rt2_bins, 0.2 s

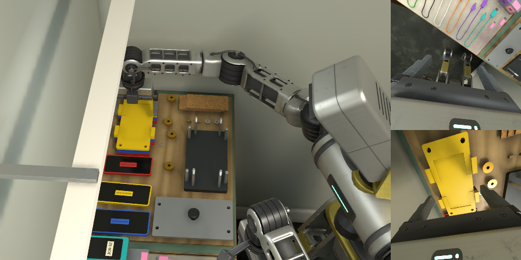R 448 -577 918, -1 0 -100, -94 34 1, 110. L 346 74 1076, 0 0 -100, 0 -100 0, 110. Base. Camera 655 486 2103, -23 -60 -76, -95 31 4

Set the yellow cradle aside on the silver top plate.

0 128 128 121 128 128 128 0 128 128 128 128 128 128 0 128 128 128
